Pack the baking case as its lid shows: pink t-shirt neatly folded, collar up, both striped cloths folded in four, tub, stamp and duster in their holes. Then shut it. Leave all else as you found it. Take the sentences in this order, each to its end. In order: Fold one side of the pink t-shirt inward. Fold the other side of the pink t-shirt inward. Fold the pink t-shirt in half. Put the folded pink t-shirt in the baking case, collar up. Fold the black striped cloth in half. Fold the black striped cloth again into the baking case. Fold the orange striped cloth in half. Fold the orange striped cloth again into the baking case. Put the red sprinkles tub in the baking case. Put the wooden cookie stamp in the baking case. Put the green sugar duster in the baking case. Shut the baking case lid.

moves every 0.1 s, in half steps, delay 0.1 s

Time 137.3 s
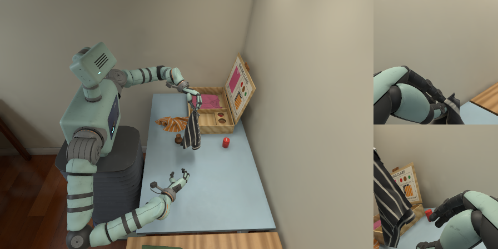C544 R495711390489533594597483518035t513516605i518563605m504563606e409705318 L514665449512572432408534520000t513463603i519454605m503459603e464674547

hold
hold
hold
hold
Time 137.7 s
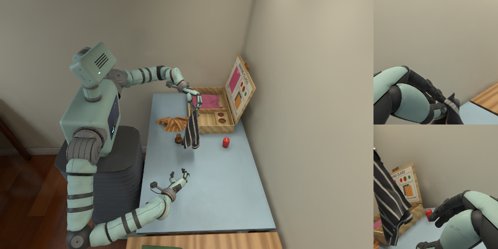C544 R495711390489533594597483518035t513516605i518563605m504563606e409705318 L514665449512572432408534520000t513463603i519454605m503459603e464674547

hold
hold
hold
hold
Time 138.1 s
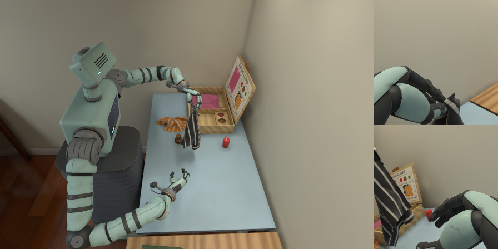C544 R495711390489533594597483518035t513516605i518563605m504563606e409705318 L514665449512572432408534520000t513463603i519454605m503459603e464674547

hold
hold
hold
hold
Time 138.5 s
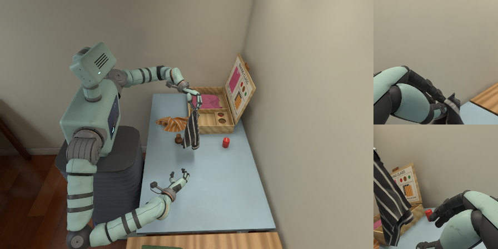C544 R495711390489533594597483518035t513516605i518563605m504563606e409705318 L514665449512572432408534520000t513463603i519454605m503459603e464674547

hold
hold
hold
hold
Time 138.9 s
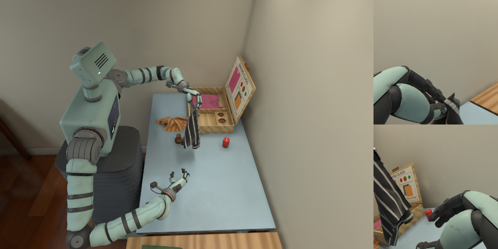C544 R495711390489533594597483518035t513516605i518563605m504563606e409705318 L514665449512572432408534520000t513463603i519454605m503459603e464674547

hold
hold
hold
hold
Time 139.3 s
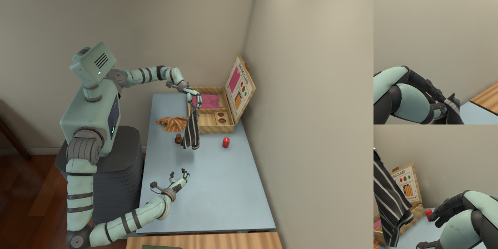C544 R495711390489533594597483518035t513516605i518563605m504563606e409705318 L514665449512572432408534520000t513463603i519454605m503459603e464674547

hold
hold
hold
hold
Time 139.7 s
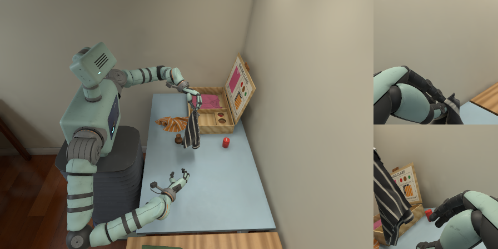C544 R495711390489533594597483518035t513516605i518563605m504563606e409705318 L514665449512572432408534520000t513463603i519454605m503459603e464674547

hold
hold
hold
hold
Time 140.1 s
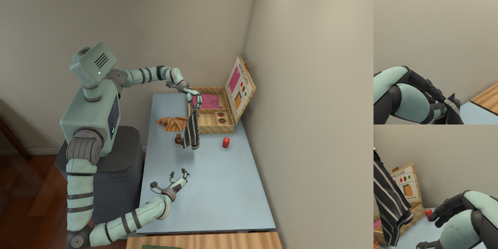C544 R495711390489533594597483518035t513516605i518563605m504563606e409705318 L514665449512572432408534520000t513463603i519454605m503459603e464674547

hold
R503494510500498500500t500499500 L499498502500506500500
R509492517501496498500i500501500m500501500 L499498502500514500500
R514492521501494498500 L500496503498520499500
R516492525502494501500t500499500 L500496503498522499500
